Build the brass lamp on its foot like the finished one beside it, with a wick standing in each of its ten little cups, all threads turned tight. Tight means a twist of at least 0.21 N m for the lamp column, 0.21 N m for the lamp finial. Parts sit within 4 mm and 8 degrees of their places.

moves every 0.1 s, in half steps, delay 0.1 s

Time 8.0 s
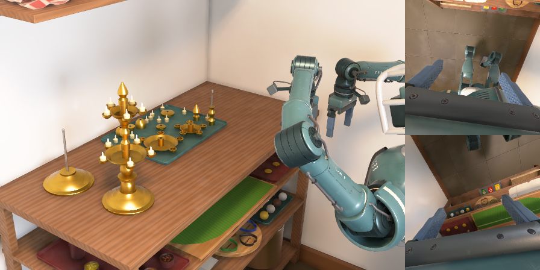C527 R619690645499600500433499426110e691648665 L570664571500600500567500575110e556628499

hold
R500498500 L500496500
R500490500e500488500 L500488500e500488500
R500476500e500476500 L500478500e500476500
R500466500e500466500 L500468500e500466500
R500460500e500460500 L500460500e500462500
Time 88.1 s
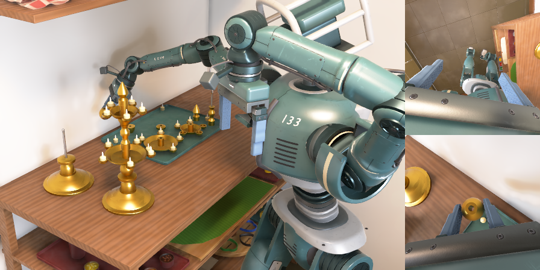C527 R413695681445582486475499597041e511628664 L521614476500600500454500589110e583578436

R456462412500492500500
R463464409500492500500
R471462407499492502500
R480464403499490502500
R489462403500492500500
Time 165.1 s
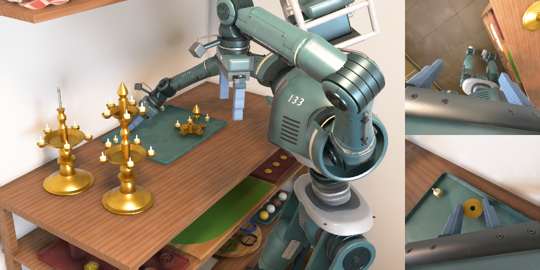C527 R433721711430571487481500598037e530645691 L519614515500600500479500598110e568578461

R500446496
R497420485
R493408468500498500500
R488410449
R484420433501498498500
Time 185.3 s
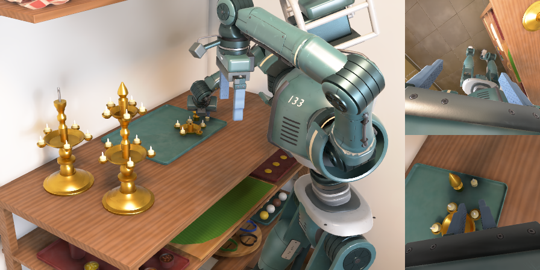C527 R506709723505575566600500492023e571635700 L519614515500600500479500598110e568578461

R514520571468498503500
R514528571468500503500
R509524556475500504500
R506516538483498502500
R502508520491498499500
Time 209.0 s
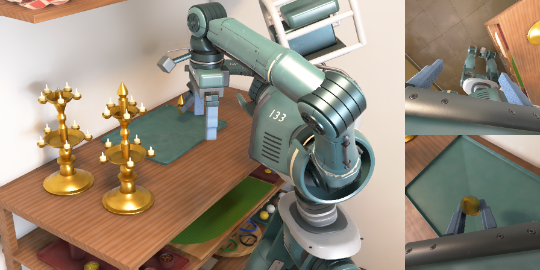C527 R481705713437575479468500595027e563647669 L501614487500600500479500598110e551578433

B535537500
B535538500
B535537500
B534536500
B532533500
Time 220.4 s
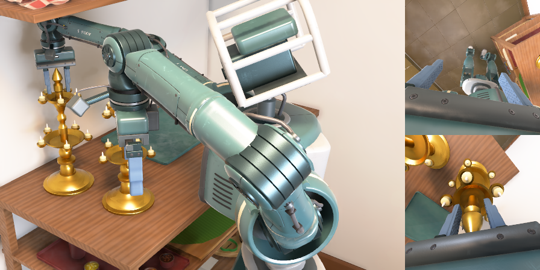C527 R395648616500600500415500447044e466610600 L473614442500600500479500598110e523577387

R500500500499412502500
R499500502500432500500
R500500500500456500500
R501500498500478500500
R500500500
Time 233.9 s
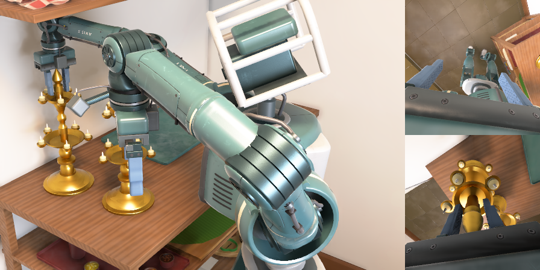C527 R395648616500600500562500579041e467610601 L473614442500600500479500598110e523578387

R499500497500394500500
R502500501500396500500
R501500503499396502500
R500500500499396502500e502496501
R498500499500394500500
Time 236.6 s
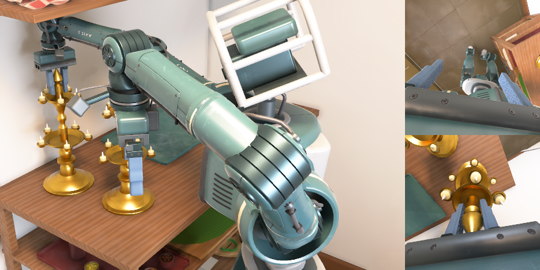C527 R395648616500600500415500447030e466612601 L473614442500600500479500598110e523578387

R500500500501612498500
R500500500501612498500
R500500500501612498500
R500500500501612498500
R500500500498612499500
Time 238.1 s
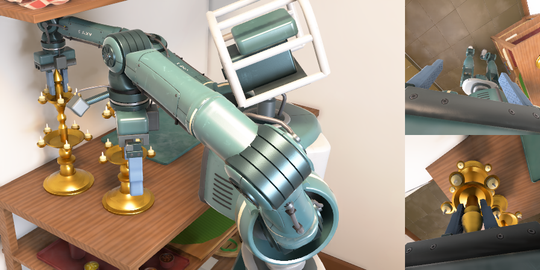C527 R395649616500600500589500545030e467610601 L473614442500600500479500598110e523578387

R500500500500612500500e499492497
R500500500501612498500
R500500500501612498500
R500500500499612497500
R500500500498612499500
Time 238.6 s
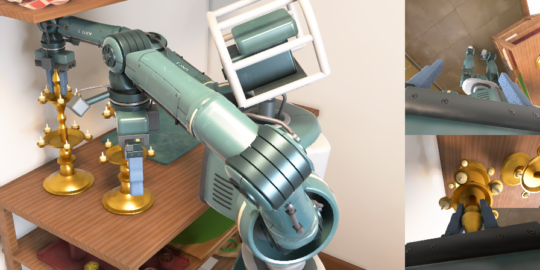C527 R395649616500600500584501446030e467609601 L473614442500600500479500598110e523578387

R500500500498606499511
R500500500499568497500
R501500498499530497500
hold
hold
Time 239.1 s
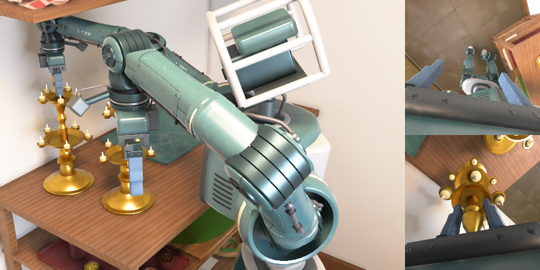C527 R395649616501600500535500406041e466609600 L473614442500600500479500598110e523578387

hold
R500500500500454500500
R500500500499408502500
R500502500499390502500
R501502503500390500500e503496499
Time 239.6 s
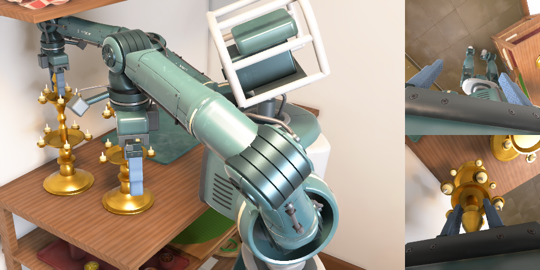C527 R395649616500600500571500430041e467609601 L473614442500600500479500598110e523578387

R499500502500390500500
R500498500499390502500
R500500500499390502500
R500500500502390501500
R500500500502388501500
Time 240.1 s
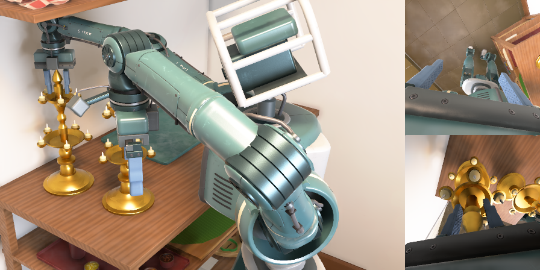C527 R395649616500600500597500525041e467609601 L473614442500600500479500598110e523577387

R500500500500388500500
R500500500500390500500
R498500499500390500500
R500500500500390500500
R500500500500388500500
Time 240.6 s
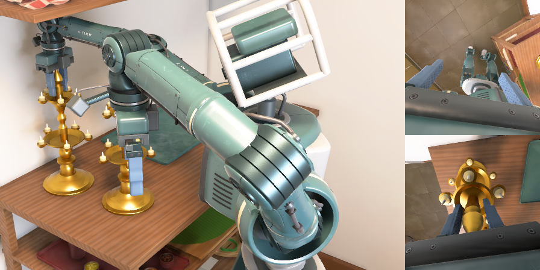C527 R395649616500600501528500596041e467610601 L473614442500600500479500598110e523577387

R500500500498388499500e500496496
R500500500498390499500
R500500500499390502500
R500500500499390502500
R500500500500390500500
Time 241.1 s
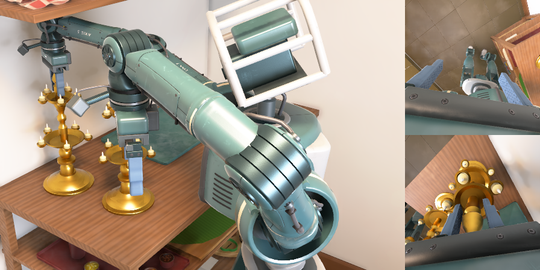C527 R395649616500600500432500573041e467611601 L473614442500600500479500598110e523577387

R500500500500390500500
R500500500500390500500
R500500500500388500500
R500500500499388502500
R500500500499390502500
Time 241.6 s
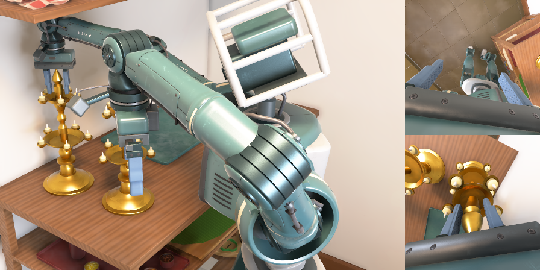C527 R395649616500600500402500479041e467612602 L473614442500600500479500598110e523577387

R500500500500390500500e499496497
R500500500500396500478
R500500500500432500500
R500500500500470500500
hold
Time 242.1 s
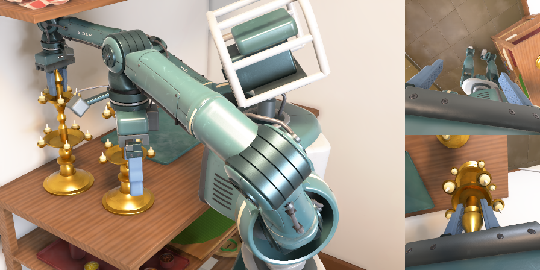C527 R395649616500600500449500414030e466611601 L473614442500600500479500598110e523578387

R500500500500498500500
hold
hold
R500500500500544500500
R500500500500588500500
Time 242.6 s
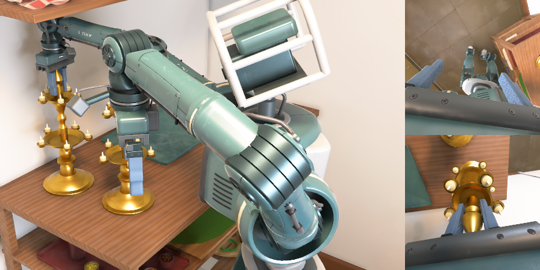C527 R395649616500600500440500420030e467611601 L473614442500600500479500598110e523578387

R500500500501604498500
R500500500501604498500
R500500500501604498500
R500500500501604498500
R500500500501606498500e500492496
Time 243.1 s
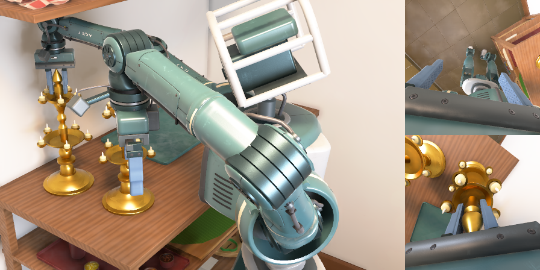C527 R395649616499600500400499504030e467612602 L473614442500600500479500598110e523578387

R500500500499606497500
R500500500499606497500
R500500500499604497500
R500500500499604497500
R500500500498606499500
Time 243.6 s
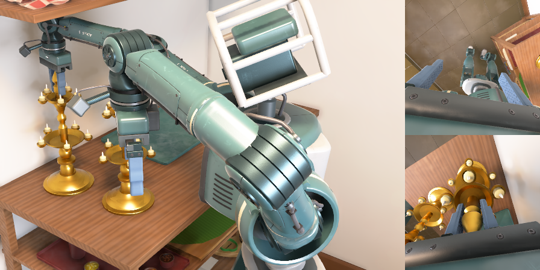C527 R395649616499600500448499585030e467611601 L474614442500600500479500598110e523578387

R500500500498606499500
R500500500498606499500
R500500500498604499500
R500500500498600499500e500490496
R500500500498578499500
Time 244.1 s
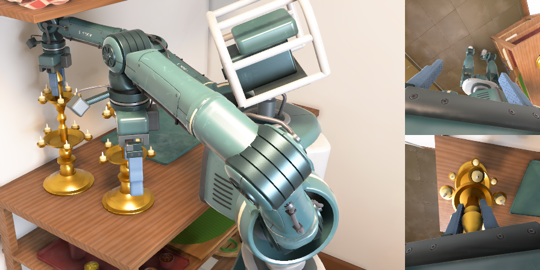C527 R395649616500600500540500591030e467610601 L473614442500600500479500598110e523577387

R500500500498552499500
R500500500500540500500
R500500500500538500500
R500500500500538500500
R500500500500536500500
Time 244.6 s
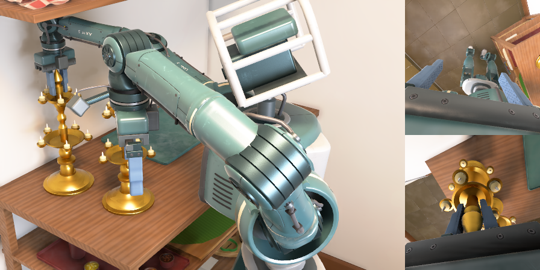C527 R395649616500600500574500568030e467609601 L473614442500600500479500598110e523577387

R500500500500528500500
R500500500500488500500
hold
hold
hold
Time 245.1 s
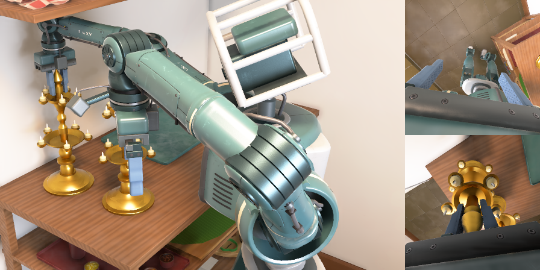C527 R395649616500600500575500566030e467609601 L473614442500600500479500598110e523577387

hold
R500500500500504500500
R500500500500510500500
R500500500500518500500
R500500500500518500500
R500500500500512500500
hold
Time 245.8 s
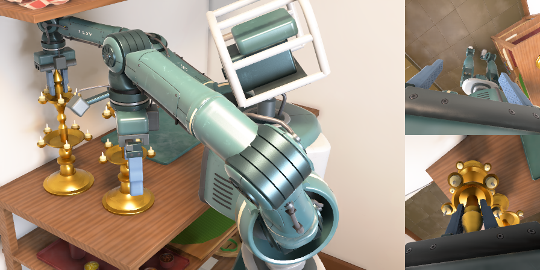C527 R395649616500600500581500559030e467609601 L473614442500600500479500598110e523577387

hold
R500500500500504500516
hold
hold
hold
R500500500502500501500
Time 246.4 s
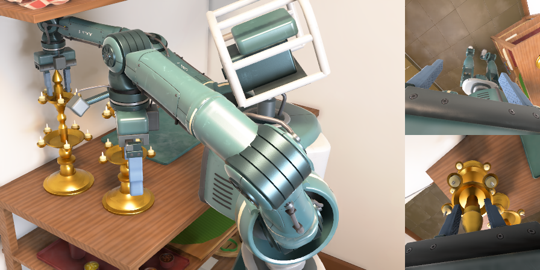C527 R395649616500600500582500558046e467609601 L473614442500600500479500598110e523577387

R499498502514500508500
R500496504527500518500
R500492504536500526500
R498486503540500530500e551516543
R497480501537500528500
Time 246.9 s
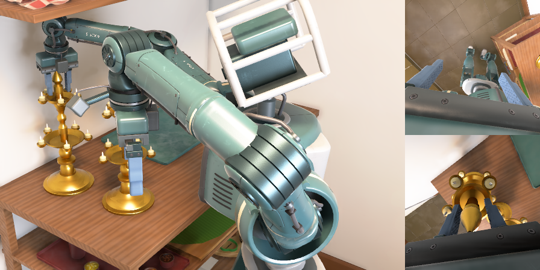C527 R395647617485597521582500558046e477610610 L473614442500600500479500598110e523578387

R497476501533500523500
R501474498529500521500e518516517
R508472491526500519500
R521474471520500514500
R532478449512500507524
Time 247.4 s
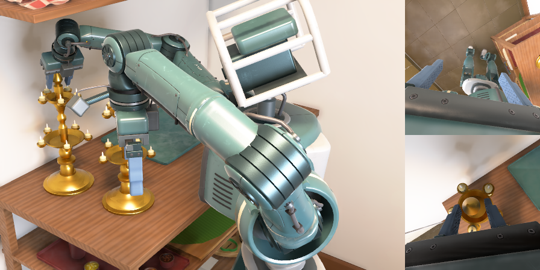C527 R396640615466582547582501558046e483614615 L473614442500600500479500598110e523577387

R523494432505500503500
R504510426
R483526418
R468536412
R463538409e445472447
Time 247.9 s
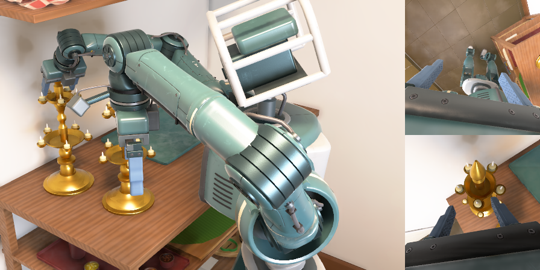C527 R397642596464579550582501558070e476610609 L473614442500600500479500598110e523577387

R464536414500500500500
R474528434
R482520455
R491510479
hold
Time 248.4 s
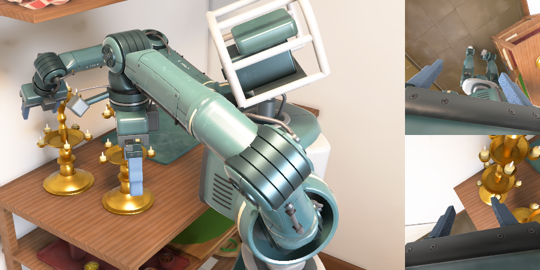C527 R389650578464579550582501558070e466607599 L473614442500600500479500598110e523578387

hold
hold
hold
hold
hold
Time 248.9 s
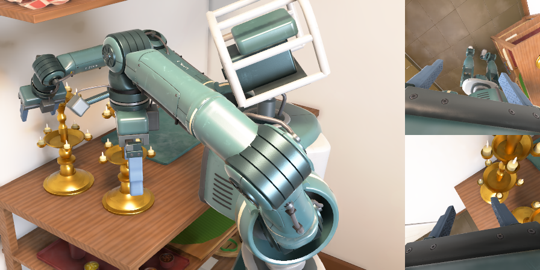C527 R389650577464579550582501558070e466607599 L473614442500600500479500598110e523578387

hold
hold
hold
hold
